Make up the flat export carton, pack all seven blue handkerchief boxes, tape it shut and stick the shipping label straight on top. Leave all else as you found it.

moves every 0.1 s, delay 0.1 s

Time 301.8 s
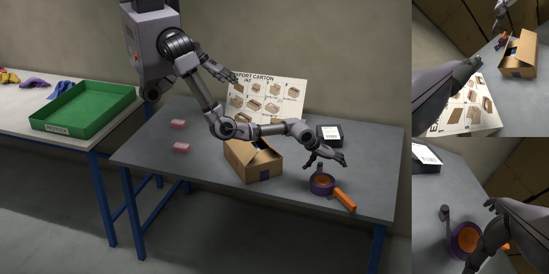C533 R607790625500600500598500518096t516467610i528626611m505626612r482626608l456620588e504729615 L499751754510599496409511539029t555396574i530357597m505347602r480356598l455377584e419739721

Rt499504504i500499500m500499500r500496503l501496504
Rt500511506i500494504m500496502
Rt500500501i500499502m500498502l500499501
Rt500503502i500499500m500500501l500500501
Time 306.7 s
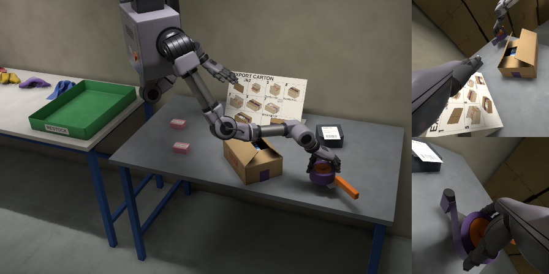C533 R607793625500600500598500518096t515485622i526607624m505603625r485599622l462596606e504729616 L499751754510599496409511539029t555396574i530357597m505347602r480356598l455377584e419739721

hold
R502499499
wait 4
Lt511508504i499504505m500502502
Lt523533520i498512513m500513511r501505506l500501501
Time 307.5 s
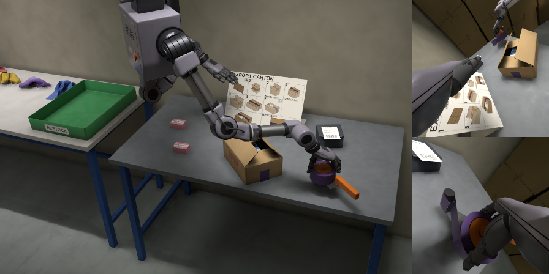C533 R608793625500600500598500518096t515485622i526607624m505603625r485599622l462596606e505729616 L499751754510599496409511539029t555396574i530357597m505347602r480356598l455377584e419739721

Lt514562538i497527522m500524517r501513512l502507508
Rt501538503i498476505 Lt480585545i497527520m500532517r503530520l502511511
Lt442585530m500530511l504517515
Lt446556512i499513506m500522506r502516508l503512510
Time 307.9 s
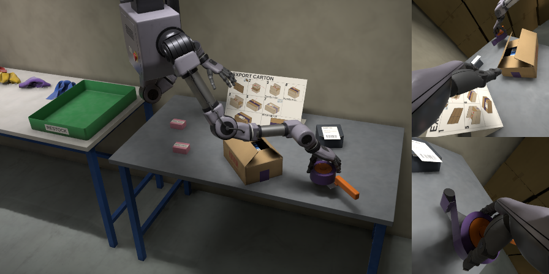C533 R608793624500600500598500518096t515485622i526607624m505603625r485599622l462596606e505729616 L499751754510599496409511539074t562469619i527385620m505377621r482377615l457385594e419739721

Lt467529499r501512505
Lt488510497r501508503l501504503
Ll501503502
L501500501500499500500
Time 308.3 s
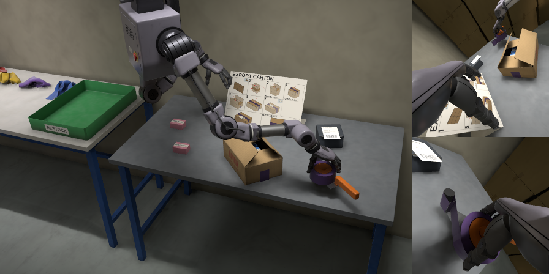C533 R608793625500600500598500518096t515485622i526607624m505603625r485599622l462596606e505729616 L499751754510599496409511539096t517511623i526394624m505393625r484392621l460395602e419739721

L504502506500496499500t499500500
Rt501537503i498476505m500485501 L508504513500491498500
L512506524499485496500
L516507533499480494500
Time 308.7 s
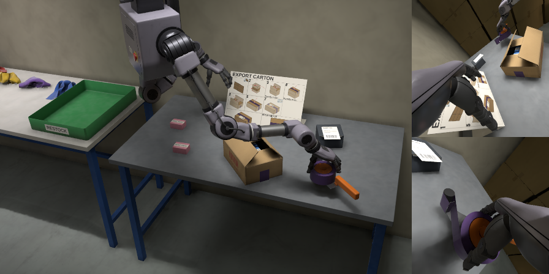C533 R608793624500600500598500518096t515485622i526607624m505604625r485599622l462596606e505729616 L501751757511599497407512534096t515512623i526394624m505393625r484393621l460398603e418739723

L518507541499478492500
L518505543499477490500
R501498500 L516502544500478489500
L515499544500480487500
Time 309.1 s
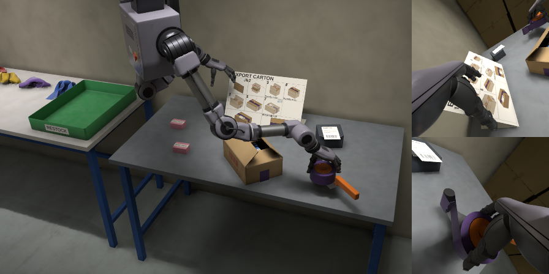C533 R608793625500600500598500518096t515485622i526607624m505603626r485599622l462596606e505729616 L508754772521598499402521505096t515512623i526394624m505393625r484393621l460398603e410740736

L514495542499483485500
L512493539499485485500
L508494530500489488500
L506495519500493491500
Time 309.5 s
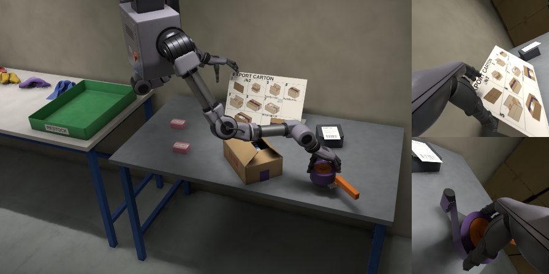C533 R608793625500600500598500518096t515485622i526607624m505603626r485599622l462596606e505729616 L514752790539592505410539481096t515512623i526394624m505393625r484393622l460398603e404738748

Rt501536503i498475505 L503497509500496495500
hold
hold
hold
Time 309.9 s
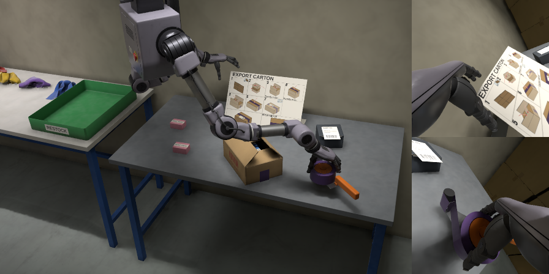C533 R608793625500600500598500518096t515485622i526607624m505603626r485599622l462596606e505729616 L515751795545589508415546475096t515512623i526394624m505393625r484393622l460398603e402738751

hold
B499500498
B496502490
B491505479
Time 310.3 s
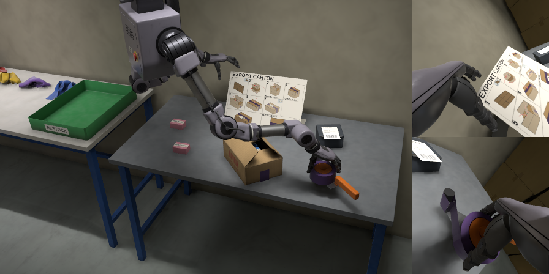C533 R607793624500600500598500518096t515485622i526607624m505603626r485599622l462596606e504729616 L515751795546589508415546475096t515512623i526394624m505393625r484393622l460398603e402738751

B485509468
B480512458
Rt501535503i498475505 B477514448
B474516440
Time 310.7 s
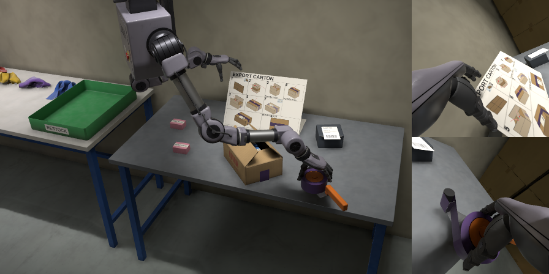C533 R593793608500600500600500508096t515485622i526607624m505603626r485599622l462596606e492729611 L518751787546589504413546484096t515512623i526394624m505393625r484393622l460398603e401738754

B470518432
B467521425
B465522420
B464523418
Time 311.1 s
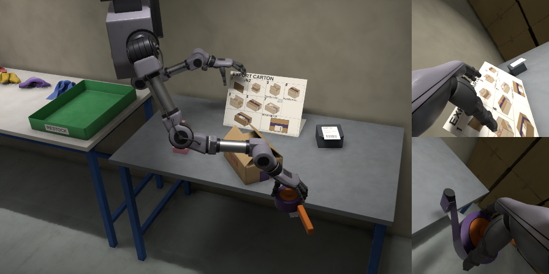C533 R560792581500600500599500488096t515485622i526607624m505603626r485599622l462596606e464729604 L523751771546589494411546501096t515512623i526394624m505393625r484393622l460398603e401738762

B464523417
B463524415
B464523419
B465522421
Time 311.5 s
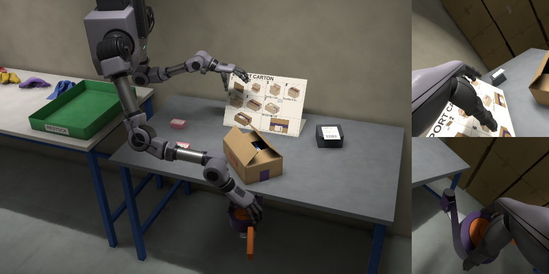C533 R508793556500600500592500462096t515485622i526607624m505603626r485599622l462596606e417729604 L523751750542589483415546525096t515512623i526394624m505393625r484393622l460398603e404738773

Rt500534503i498474505 B467521425
B470519430
B474516439
B477514447
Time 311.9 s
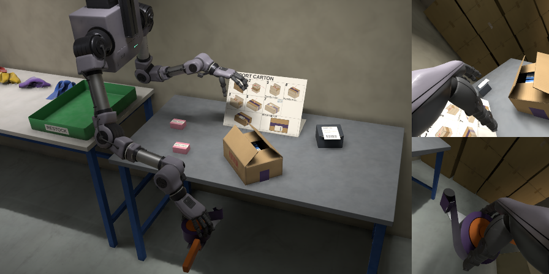C533 R471793548500600500584500446096t515485622i526606624m505603626r485599622l462596606e393729610 L520751735539589475420546540096t515512623i526394624m505393625r484393622l460398603e407738779

B480512455
B485509466
B490506477
B495503489
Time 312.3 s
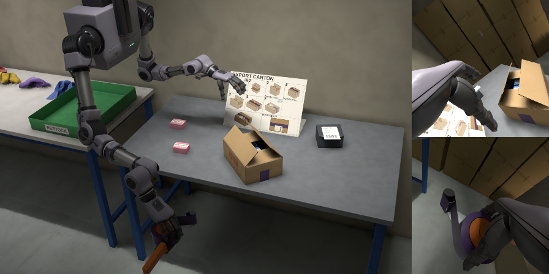C533 R445793546500600500577500436096t515485622i526606624m505603626r485599622l462596606e374729618 L517751726535589471426546549096t515512623i526394624m505393625r484393622l460398603e410738784

hold
hold
hold
Rt501533504i498474505
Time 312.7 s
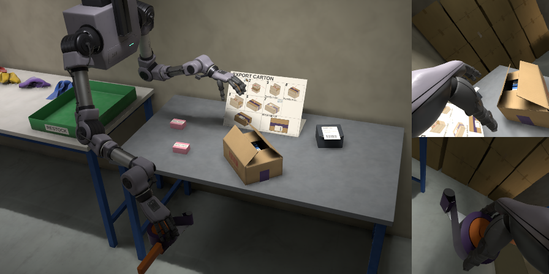C533 R444793545500600500576500435096t515485622i526606624m505603626r485599622l462596606e371729619 L517751725535589470426546550096t515512623i526394624m505393625r484393622l460398603e410738785

hold
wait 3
R500501500 L500502500
R500505499e499507500 L500507500e500507500
R500511499e499514500 L500513500e500514500
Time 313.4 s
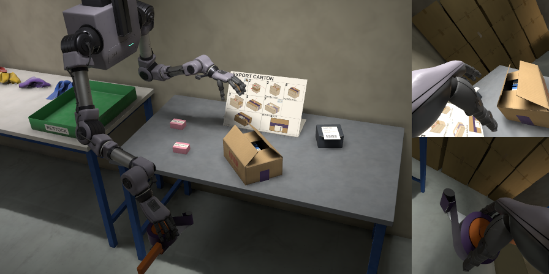C533 R443793545500600500576500435096t515485622i526606624m505603626r485599622l462596606e371729619 L516751725535589470426546550096t515512623i526394624m505393625r484393622l460398603e410738785

R500516500e499520500 L500518499e501520500
R500521500e500521500 L500522499e500521499
R500526500e502522500 L500527499e498522499
R500526499e503522500 L500527500e498522500
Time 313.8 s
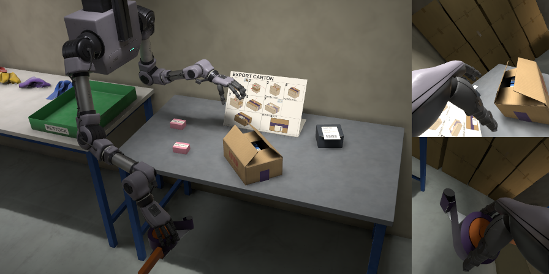C533 R443800545500600500576500435096t515485622i526606624m505603626r485599622l462596606e371736620 L516758725535589470426546550096t515512623i526394624m505393625r484393622l460398603e410744784

R501522499e501522500 L500524500e500522500
R501520499e500522500 L500522500e500522500
R500520500e499522500 L500521500e500521500
R500520500e499522500 L500521500e501522500
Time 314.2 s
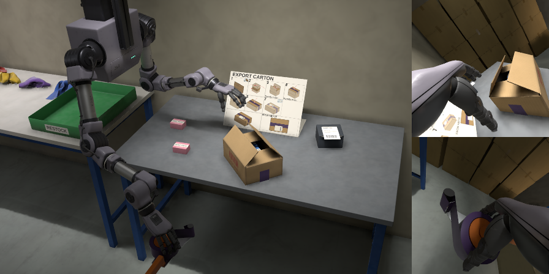C533 R444810545500600500576500435096t515485622i526606624m505603626r485599622l462596606e372745620 L516768725535589470426546550096t515512623i526394624m505393625r484393622l460398603e410753784

R500520500e499522500 L500522500e501522500
R501520499e500522500 L501522499e500522500
R500520499e499522500 L501521499e500522500
R500520499t501532504i498473505e499522500 L500521499e500522500
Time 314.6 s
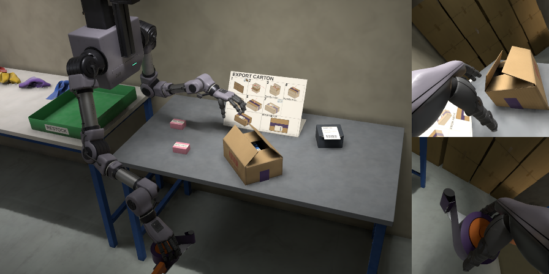C533 R443820545500600500576500435096t515485622i526606624m505603626r485599622l462596606e372756620 L517779725535589470426546550096t515512623i526394624m505393625r484393622l460398603e410765784

R500521500e499522500 L500522500e500522500
R500521499e500522500 L500522500e500522500
R500520499e499522500 L500521500e500522500
R500520499e499522500 L500522499e500522500
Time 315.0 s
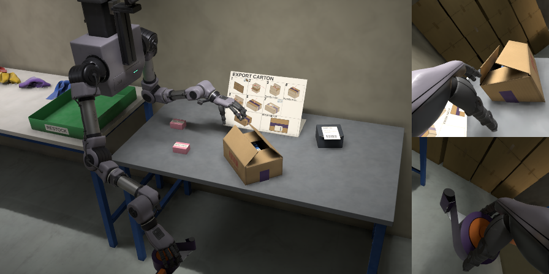C533 R443828545500600500576500435096t515485622i526606624m505603626r485599622l462596606e372763620 L516786725535589470426546550096t515512623i526394624m505393625r484393622l460398603e410771784

R500520500e499522500 L500522499e500522500
R500520500e499522500 L500521500e500522500
R501520500e500522500 L500521500e500522500
R501519499e500522500 L500521500e500522500
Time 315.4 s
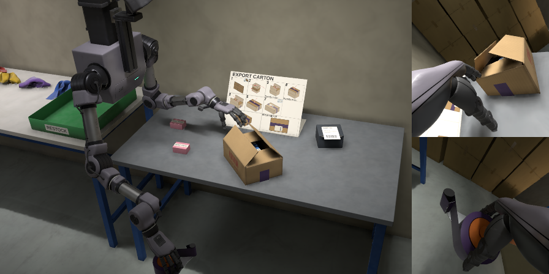C533 R443837545500600500576500435096t515485622i526606624m505603626r485599622l462596606e372772620 L516795725535589470426546550096t515512623i526394624m505393625r484393622l460398603e410780784

R500517499e498522499 L500519499e501522500
R500511499e496519499 L500513499e502519501
R500506499e498511499 L500506499e502512501
L501502500
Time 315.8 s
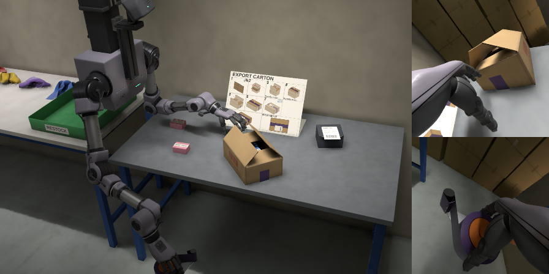C533 R443844546500600500576500435096t515485622i526606624m505603626r485599622l462596606e371780620 L516803725535589470426546550096t515512623i526394624m505393625r484393622l460398603e410789784

hold
hold
R500499500
hold
hold
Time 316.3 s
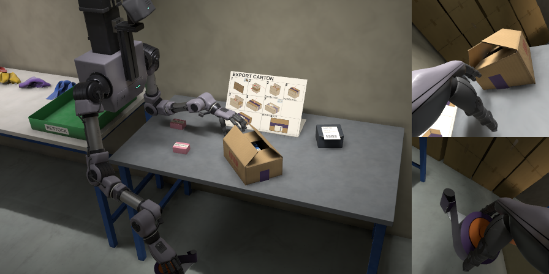C533 R443845545500600500576500435096t515485622i526606624m505603626r485599622l462596606e371781619 L517803725535589470426546550096t515512623i526394624m505393625r484393622l460398603e410790785

hold
R502498501499499500500 L501492498t500493501i499508501m500504500r500504500l501503501
R504497502499497500500 L503482496t500490501i499512501m500508500r501507500l501505503
R508497504499495500500 L506468494499501501500t500487501i499513501m500510500r501510500l501507503
R512495506499493500500 L509457492t500490501i499510500m500511500r501510500l501506503
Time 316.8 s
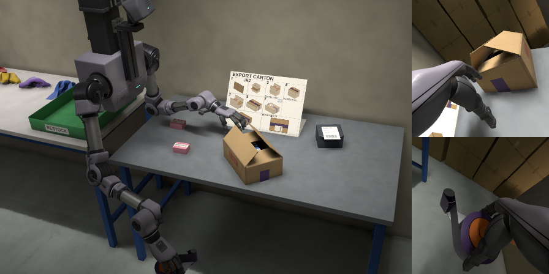C533 R444845546500600500578500438096t515485622i526606624m505603626r485599622l462596606e371781620 L517798724535589470426546550089t515505624i525404625m505399625r484399622l461401605e412790784

R516494508498491501500 L512450491499502501500i499510500m500511500r501511500l501505502
R519493510497489501500 L514447488499502501500i499505500m500511500r501511500l501506502
R525490514496485500500 L518451483499503502500t500512498i499506500m500510500r501510500l502507502
R532486519494480499500 L522456478498504502500m500505500r500505500l502509502
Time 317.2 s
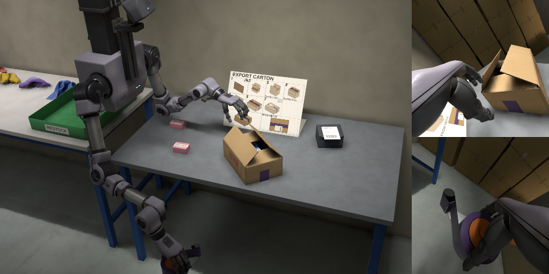C533 R451843550499600496586499449096t515484622i526606624m505603626r485599622l462596606e374781621 L522778720533589468427545551068t515497625i524414625m505413625r486413622l463409608e426790782

R539482522492475499500 L526462473497506503500t500499500i500501500m500499500r500503500
R543479525491473498500 L528467471497507503500t500479500i500505500m500501500l501504500
R545476527490472497500 L528470469497507502500t500499499i500501500m500502500
R544474527489472496500 L526471468497508502500t500504499r500501500
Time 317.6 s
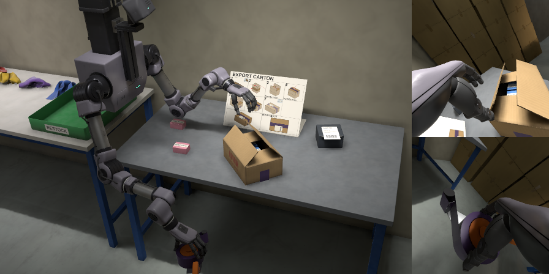C533 R467836560505599486598493483096t515484622i526606624m505603626r485599622l462596606e381782624 L533763709526589462430544555060t515493625i524419625m505416625r486417622l465418609e447787769

R542472526488472495500 L522472469497508502500t500505499
R542471527487473495500i498472505r500496500 L521471469497509501500t500495499
R541469526486474494500 L519471471498509500500t500491500
R538469526486475492500 L516471472498510500500t500497500i500501500m500501500
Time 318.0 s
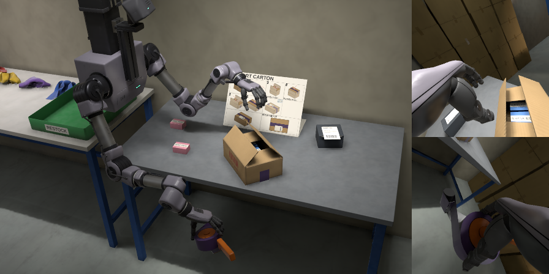C533 R485824571519594473596487523096t515484622i526606624m505603626r485599622l462596606e390781627 L542751697519588456436545562063t515496624i524419625m505418625r486418622l465418609e463778755

R536467526485475491500 L513471473497510500500t500483500i499508500m500505500
R536466526485476491500 L511472474497510499500t500498500i500499500m500500501
R535465526484477490500 L510471475498510498500t500498500m500499500
R534464525484478489500 L508471477498510498500t500503500
